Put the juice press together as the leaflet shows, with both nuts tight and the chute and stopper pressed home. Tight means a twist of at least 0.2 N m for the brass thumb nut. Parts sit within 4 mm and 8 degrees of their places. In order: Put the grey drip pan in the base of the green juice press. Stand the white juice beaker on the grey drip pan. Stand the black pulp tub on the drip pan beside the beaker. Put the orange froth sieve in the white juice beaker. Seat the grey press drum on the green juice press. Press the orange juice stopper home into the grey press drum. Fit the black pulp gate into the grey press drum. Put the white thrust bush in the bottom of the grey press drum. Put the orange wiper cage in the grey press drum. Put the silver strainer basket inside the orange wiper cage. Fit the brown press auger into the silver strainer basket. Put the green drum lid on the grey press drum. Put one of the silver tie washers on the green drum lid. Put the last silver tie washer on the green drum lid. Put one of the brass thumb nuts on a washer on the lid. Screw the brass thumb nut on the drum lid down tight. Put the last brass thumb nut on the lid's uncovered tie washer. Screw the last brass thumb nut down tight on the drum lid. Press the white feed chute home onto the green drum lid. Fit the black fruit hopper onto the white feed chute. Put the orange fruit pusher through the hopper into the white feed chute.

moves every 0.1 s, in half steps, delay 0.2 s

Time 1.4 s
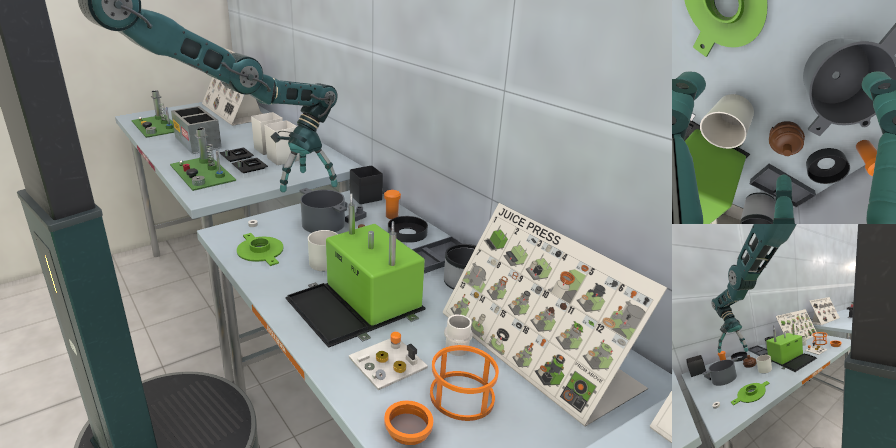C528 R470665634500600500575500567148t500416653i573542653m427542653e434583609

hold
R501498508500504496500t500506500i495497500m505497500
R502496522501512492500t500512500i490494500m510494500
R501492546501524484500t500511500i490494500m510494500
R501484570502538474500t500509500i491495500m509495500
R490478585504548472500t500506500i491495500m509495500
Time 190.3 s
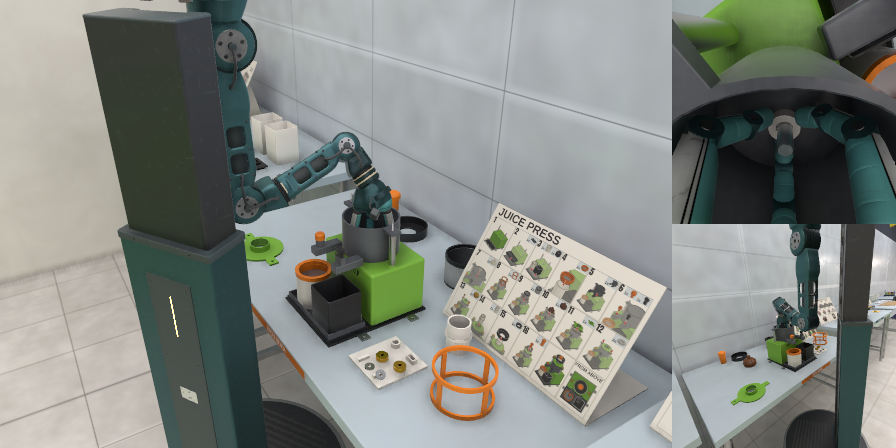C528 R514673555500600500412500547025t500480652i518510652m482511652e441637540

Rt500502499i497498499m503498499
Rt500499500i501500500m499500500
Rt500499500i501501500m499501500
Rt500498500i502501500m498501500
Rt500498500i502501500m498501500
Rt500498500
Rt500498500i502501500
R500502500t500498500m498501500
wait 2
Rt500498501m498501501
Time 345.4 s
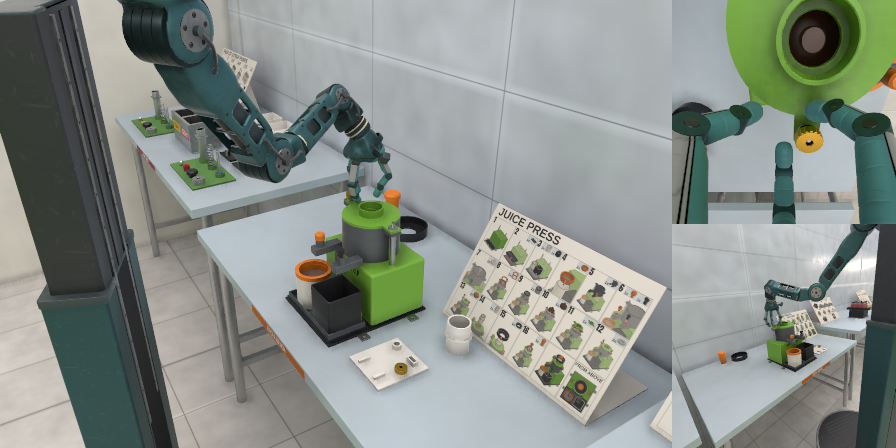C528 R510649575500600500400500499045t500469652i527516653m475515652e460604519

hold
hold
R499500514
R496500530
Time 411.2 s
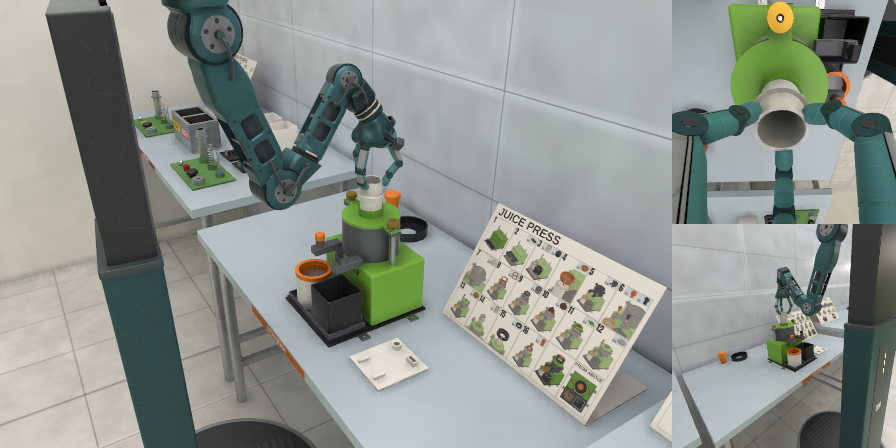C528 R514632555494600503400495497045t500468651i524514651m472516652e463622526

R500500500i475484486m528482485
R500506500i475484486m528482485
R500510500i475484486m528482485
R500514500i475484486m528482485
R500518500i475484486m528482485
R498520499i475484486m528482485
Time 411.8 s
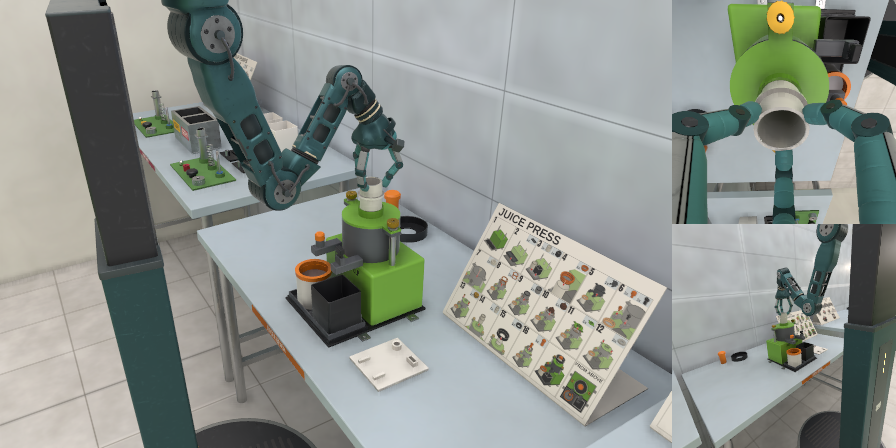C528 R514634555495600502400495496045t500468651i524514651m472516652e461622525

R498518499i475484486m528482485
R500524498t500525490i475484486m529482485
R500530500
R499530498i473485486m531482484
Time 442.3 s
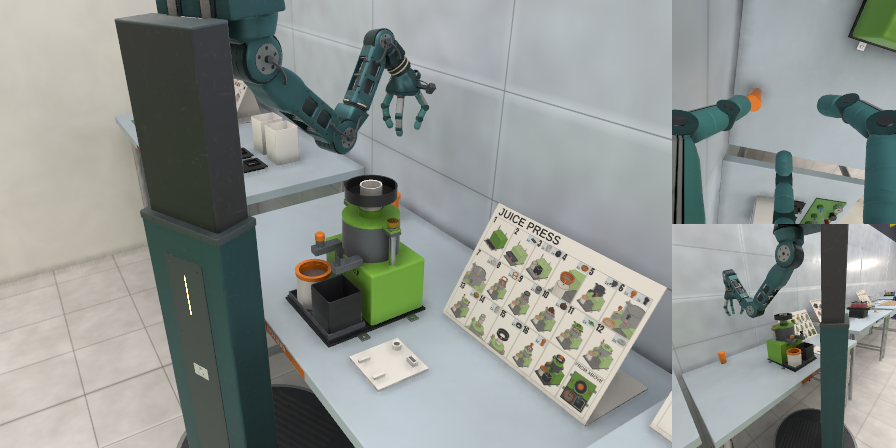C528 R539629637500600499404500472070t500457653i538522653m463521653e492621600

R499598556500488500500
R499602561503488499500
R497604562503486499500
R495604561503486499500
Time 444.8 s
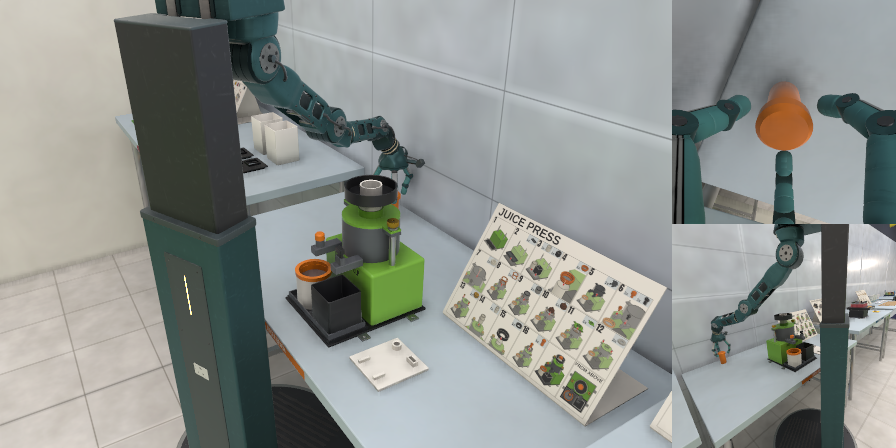C528 R536695671500600500415500447070t500457653i538522653m463521653e487616610

Rt500509500i493496500m508496500
Rt500512500i489494500m510494500
Rt500503499i496498499m504498499
Rt500510497i487492496m513492496
Rt500504499i496497499m505497499
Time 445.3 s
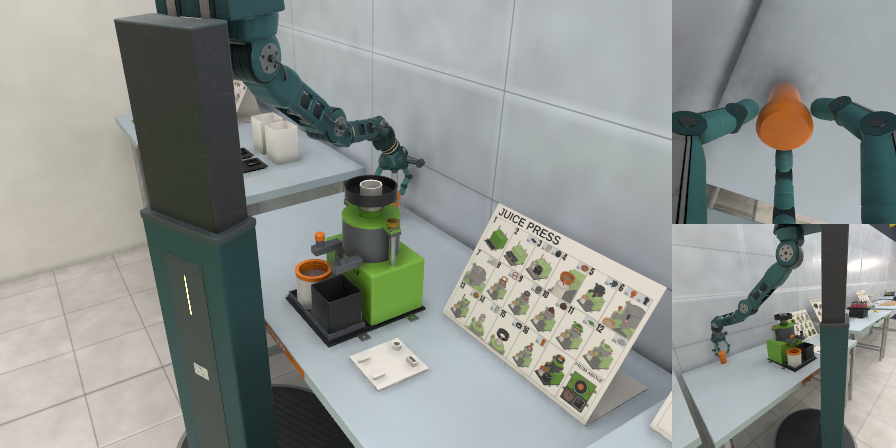C528 R536695671500600500415500447052t500466653i530517653m470517653e487616610

Rt500512497i486492495m514492495
Rt500519494i477487490m523487490
Rt500523491i472484486m528484486
Rt500522492i473485488m526485487
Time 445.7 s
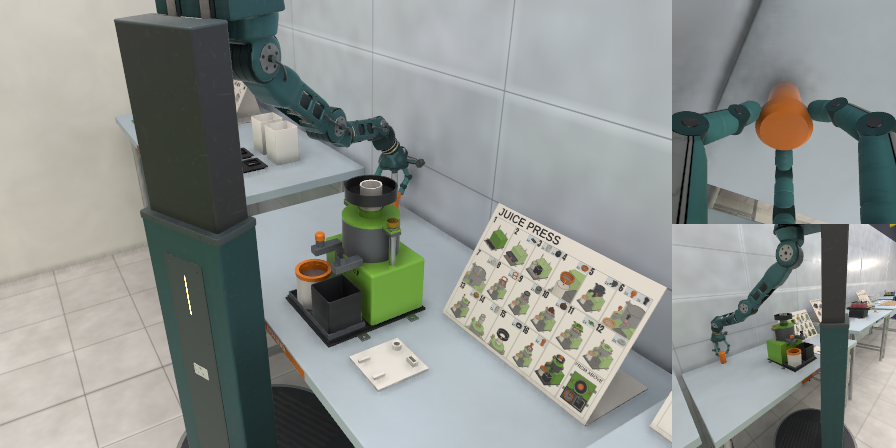C528 R536695671500600500415500447048t500468652i528516652m472516652e487616610

Rt500520492i475485488m525486488
Rt500519493i476486490m524487489
Ri477487490m523487490
Rt500518493i478487490m522488490
R500494500t500517494i478488491
R500484500i479488491m521488491
R499462497
R497440497
R494416492
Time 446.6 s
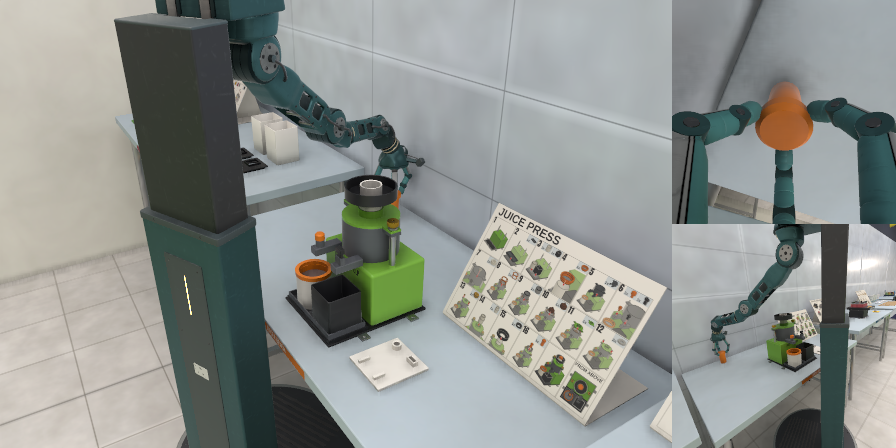C528 R536692671500600500415500447048t500468652i528516652m473516652e485618608

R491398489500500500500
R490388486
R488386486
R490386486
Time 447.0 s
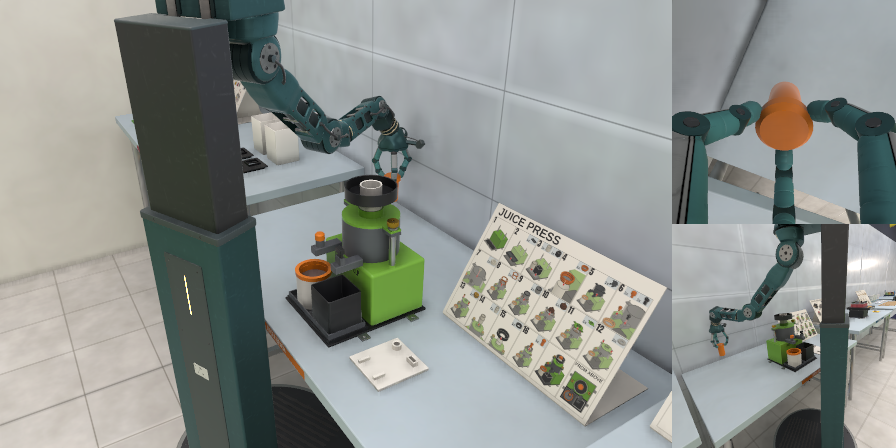C528 R535673669501600501415501448048t500468652i528516652m473516652e483623605

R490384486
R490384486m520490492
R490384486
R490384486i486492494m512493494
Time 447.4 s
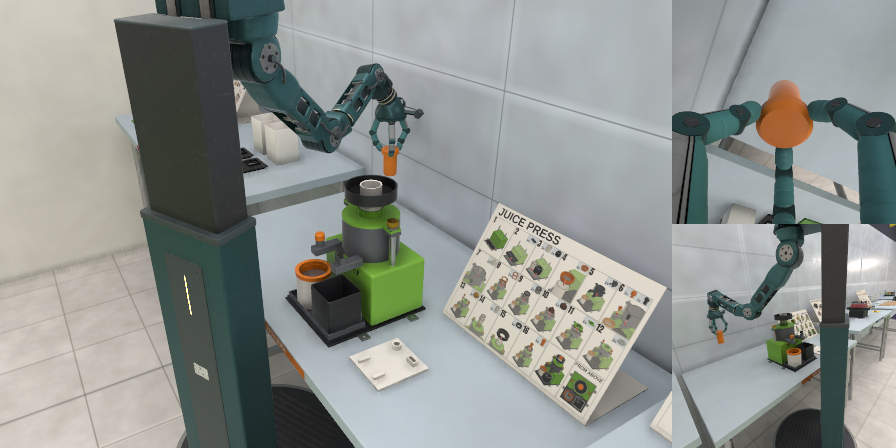C528 R532648666501600501415501447047t500468652i529517652m474515652e485619607

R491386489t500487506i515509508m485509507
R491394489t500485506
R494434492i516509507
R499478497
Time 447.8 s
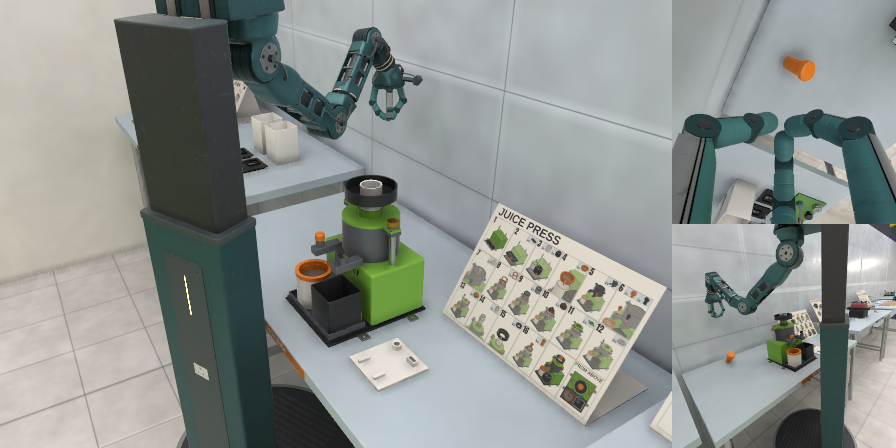C528 R530624663501600501415501447021t500478650i515509648m485509648e489610614

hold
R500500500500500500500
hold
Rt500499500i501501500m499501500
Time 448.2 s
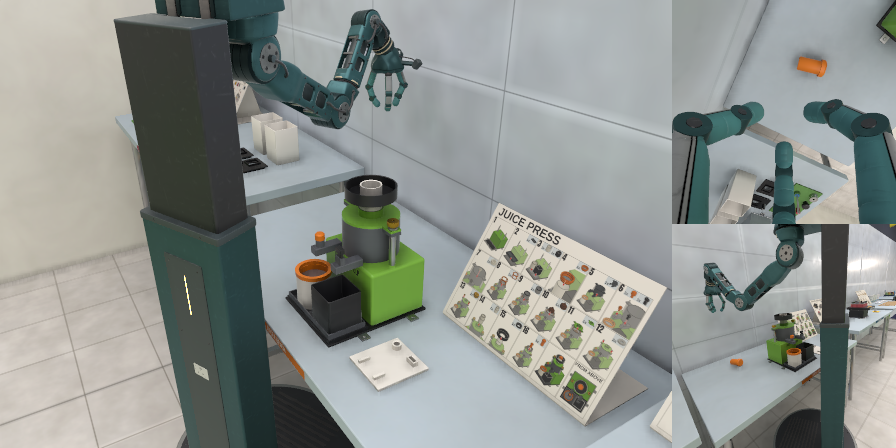C528 R529618662501600500415501447044t500470652i526515653m474515652e489608615

R497512497500504500500t500493500i506503500m494504500
R494528494500508500500t500488500i510506500m489506500
R488554486500514500500t500484500i514508500m485508500
R483580480500520500500t500487500i512507500m488507500
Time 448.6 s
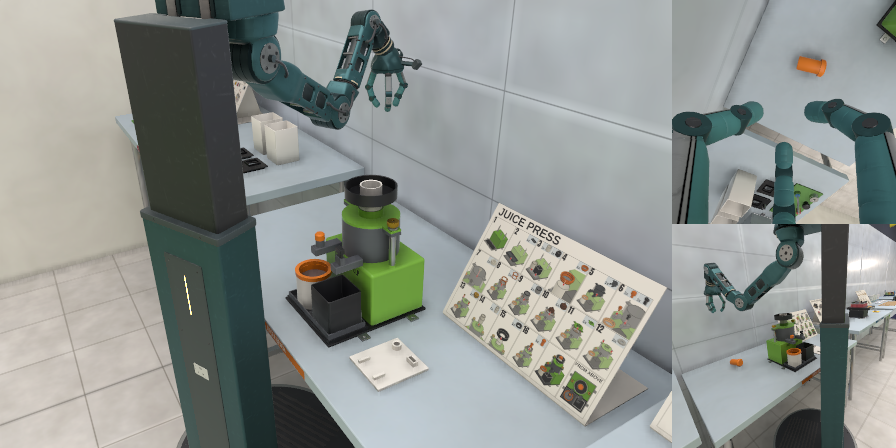C528 R529620662501600500414501449050t500466652i529517653m471516653e488611614

R479600474500526500500
R476606471500530500500
R476608471500530500500
R478608472500528500500
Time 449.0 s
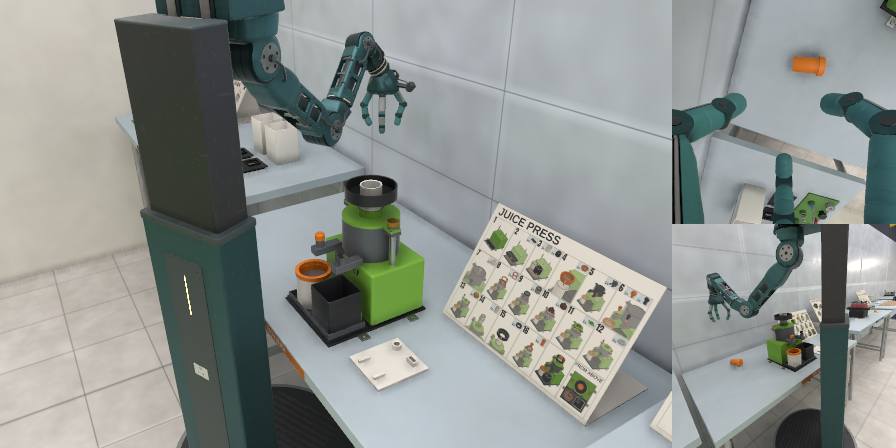C528 R525638657501600500407501464080t500451652i542524653m459524653e481623605

R478608472500528500500
R476608471500530500500
R476608471500530500500
R478608472500530500500
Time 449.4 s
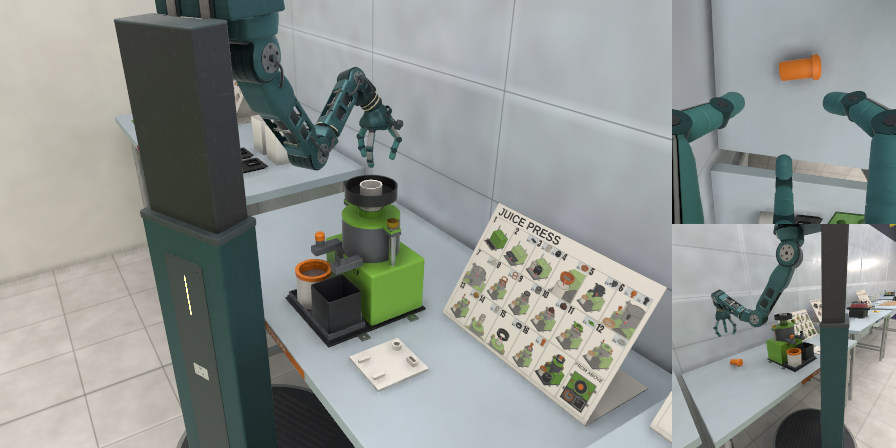C528 R520662651500600501401500485081t500451652i542524653m458524653e472634595

R478606472500528500500
R477600474500526500500
R481580479500522500500
R488554486500514500500
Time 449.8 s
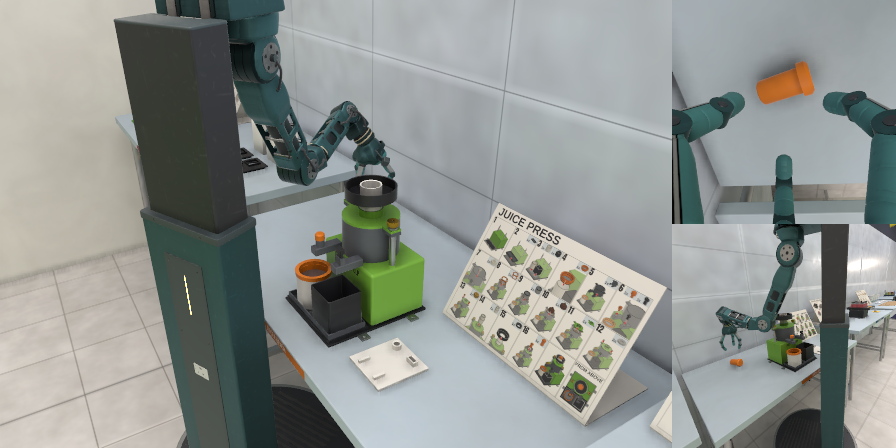C528 R515685645500600500400500507081t500451652i542524653m458524653e467639587

R494528492500508500500
hold
hold
R500508500
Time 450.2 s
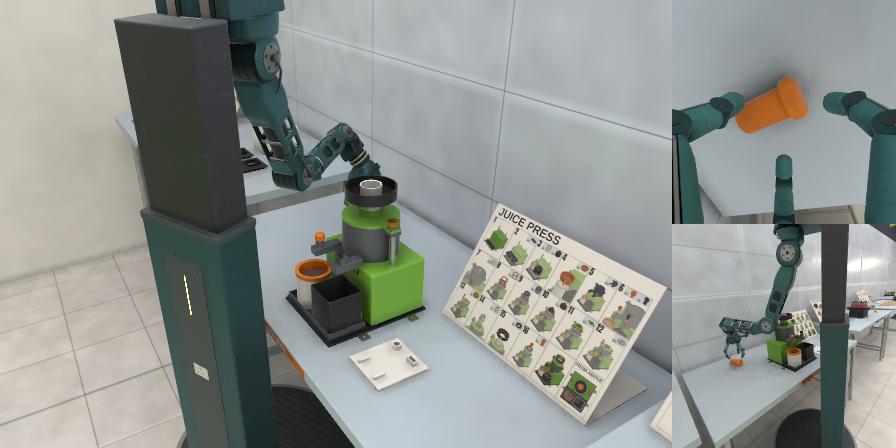C528 R513695642500600500401500517081t500451652i542524653m458524653e466639586

R500518500
R500532500497500501500
R500540500
R500540500
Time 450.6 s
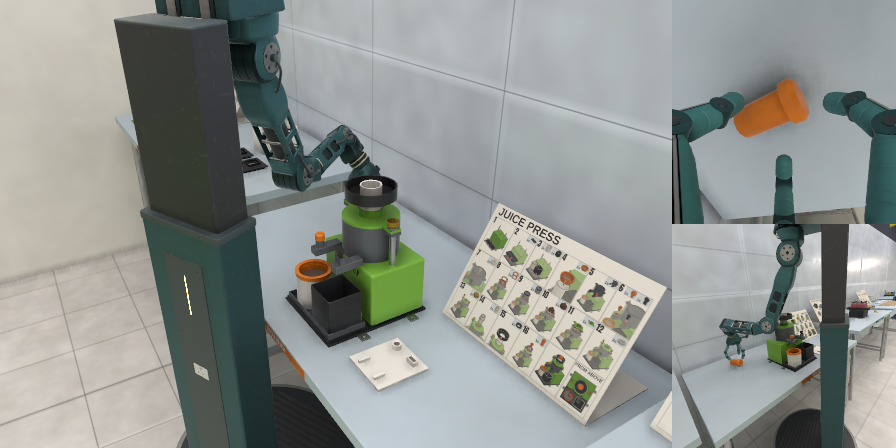C528 R513698642500600500401500517081t500451652i542524653m458524653e466639586

R500536500
R500526500
R500514500
R500506500
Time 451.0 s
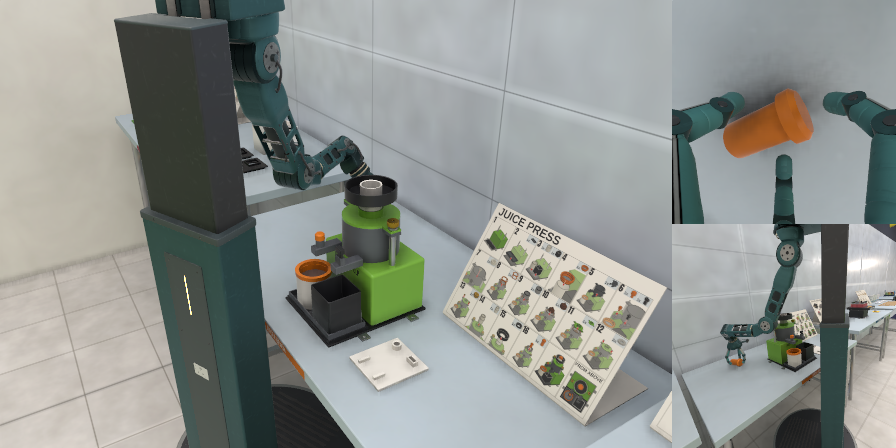C528 R513707642499600499401500517081t500451652i542524653m458524653e467639587

hold
hold
Rt500503500i498499500m502499500
Rt500508500i493496500m507496500
Rt500512500i490494500m510494500
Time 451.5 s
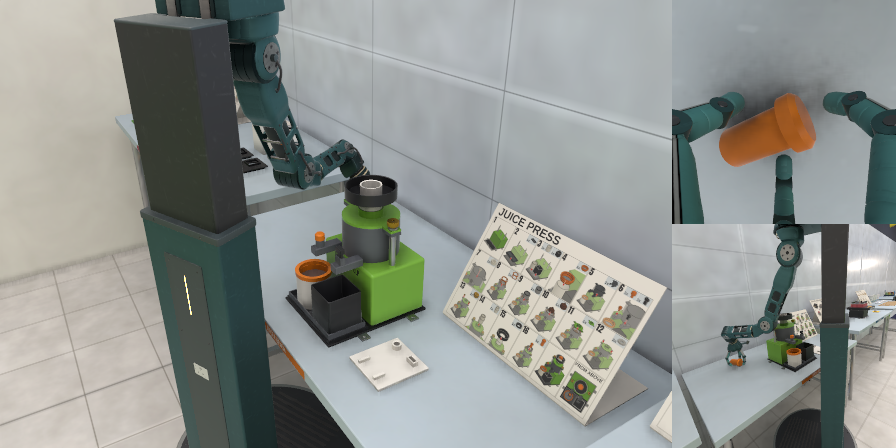C528 R513708642500600499401500517081t500451652i542524653m458524653e467639587

Rt500512500i490494500m510494500
Rt500512500i489494500m511494500
Rt500511500i489494500m511494500
Rt500505499i493496498m507496498
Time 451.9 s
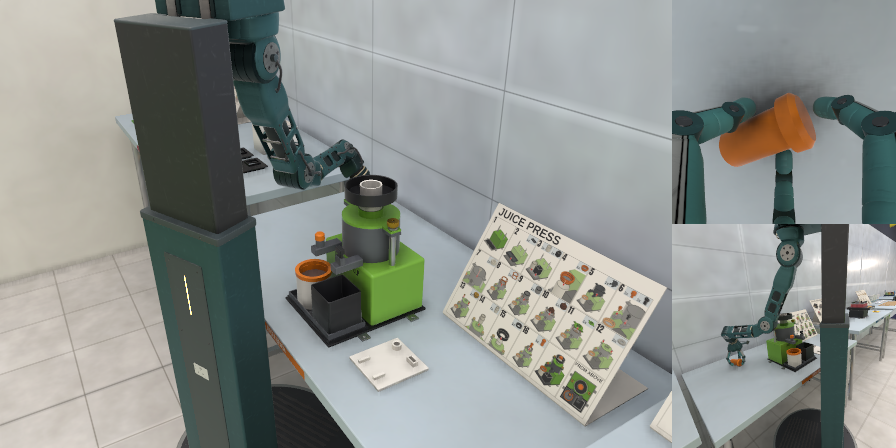C528 R513708642500600499401500517055t500465653i531518653m469518653e467639587

Rt500512496i485491494m516491494
Rt500519492i477487488m525486487
Rt500521491i476486488m526485486
Ri478487488
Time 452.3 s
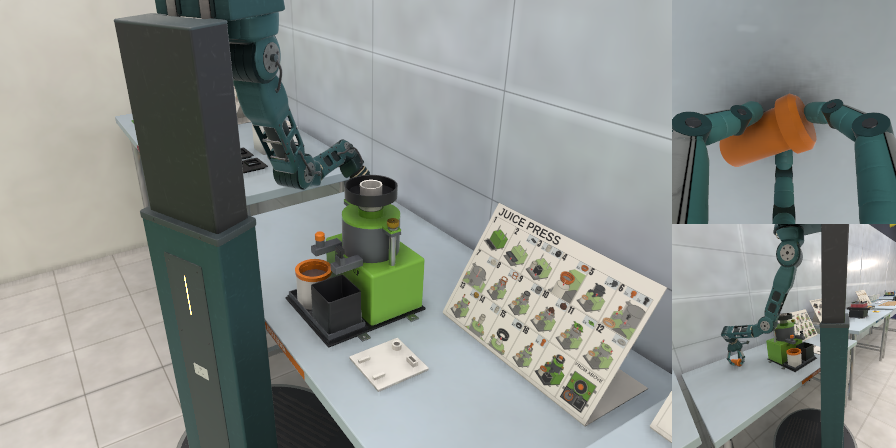C528 R513708642500600499401500517044t500470652i525514651m473516652e467639587

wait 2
R500494500i479488489m525485487
R500488500
R500476500
R500464500
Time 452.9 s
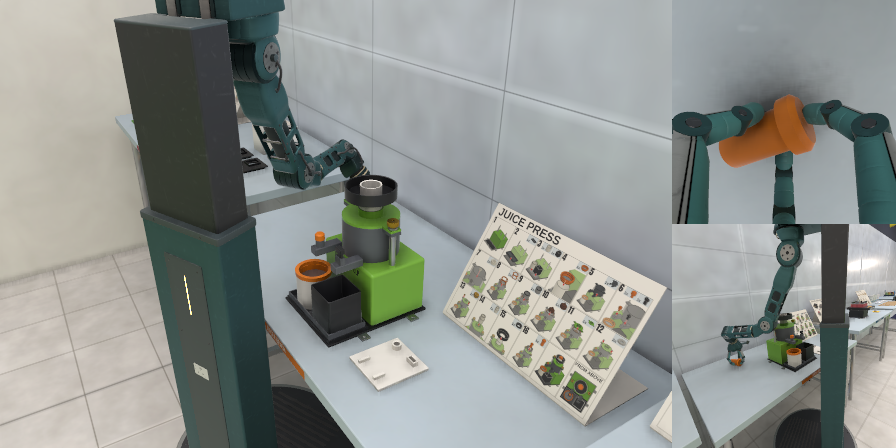C528 R513707642500600499401500517042t500470652i524514651m473515652e466639587

R500464500
R500472500
R500484500m525484487
Rm525484487
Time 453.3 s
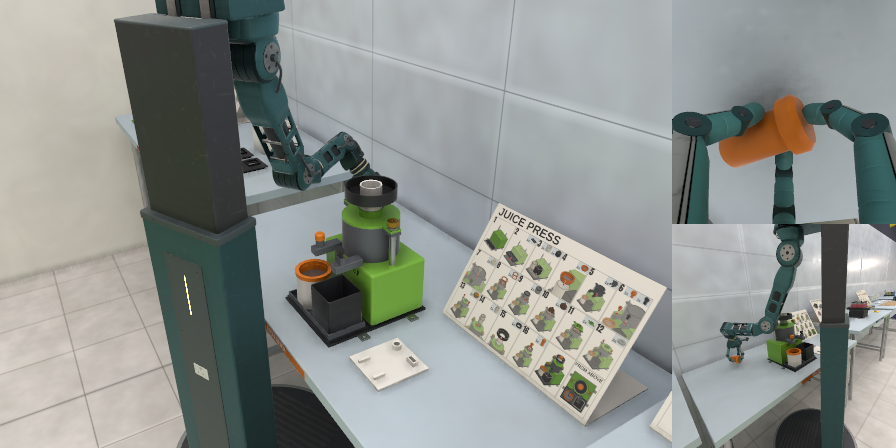C528 R513701642500600499401500517042t500470652i524514651m473515652e466639586

Rm525484487
Rm525484487
R500498500503502499500m525484487
R499498502505508497500m525484487
R497498501508518496500m525484487
